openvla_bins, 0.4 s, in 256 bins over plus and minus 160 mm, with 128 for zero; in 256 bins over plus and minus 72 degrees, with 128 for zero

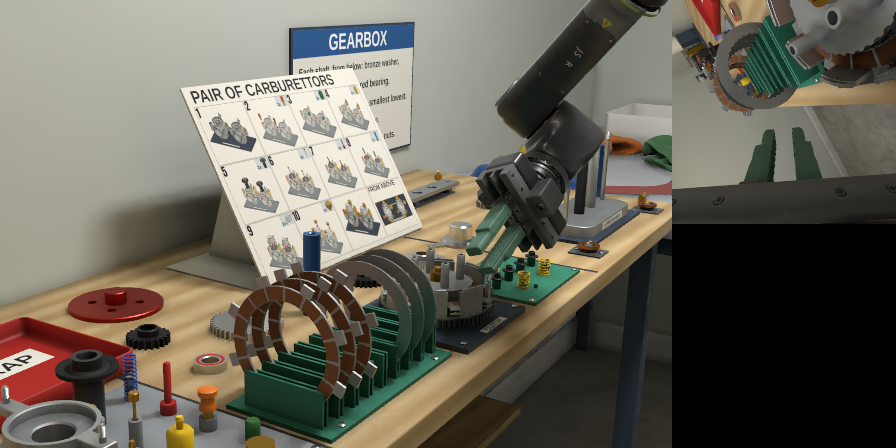R 166 35 997, -55 62 -56, 56 77 31, 16. Base. Camera 394, 1 -97 -26

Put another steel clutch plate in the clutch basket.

111 120 113 158 110 94 38 128 128 128
